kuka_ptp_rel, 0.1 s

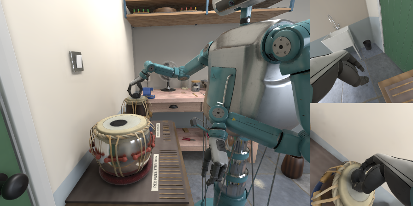R joints 30 57 -21 102 42 -74 34, 510 -416 296, 1 0 -100, 98 -21 1, 42, tips 15 18 124, 21 75 125, 5 75 125. L joints -13 18 -37 127 -38 -112 125, 271 239 139, 34 0 -94, 0 -100 0, 11, tips 15 -29 125, 15 -65 126, 6 -44 74. Torso joints 427. Base. Camera 482 638 526, -10 -96 -27, -99 11 -3

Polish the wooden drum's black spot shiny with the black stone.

R: PTP_REL {A1 0.42, A2 0.52, A3 0.40, A4 -3.03, A5 1.66, A6 1.58, A7 -2.79}
R: GRIP(26.5)
L: PTP_REL {A1 0.10, A2 -0.03, A3 0.07, A4 -0.11, A5 0.10, A6 0.02, A7 -0.06}
L: GRIP(10.3)
